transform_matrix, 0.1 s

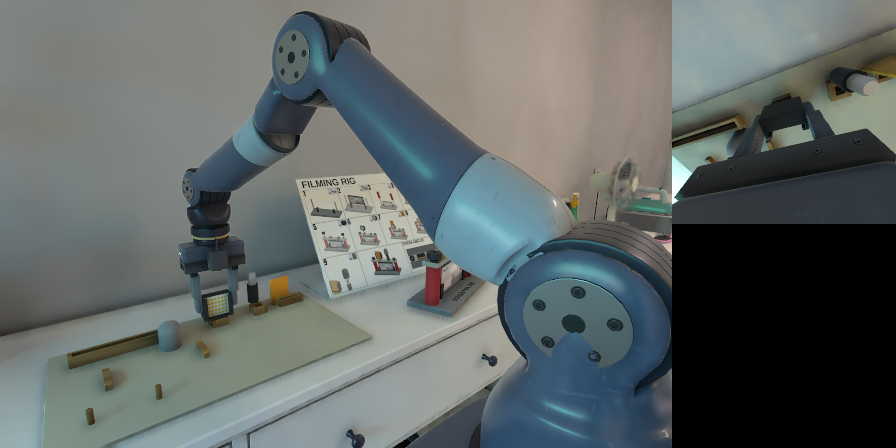R 638 121 968, 1 0 -100, -6 -100 0, 55. Base. Camera -45 331 1263, 79 -58 -21, -59 -80 -1
matrix: 0.998 -0.062 0.013 0.638 -0.062 -0.998 0.002 0.121 0.012 -0.003 -1.000 0.968; gripper: 0.055
base: 0.000 0.000 0.000

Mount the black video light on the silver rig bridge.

matrix: 0.998 -0.062 0.012 0.637 -0.062 -0.998 0.002 0.120 0.012 -0.003 -1.000 0.969; gripper: 0.046
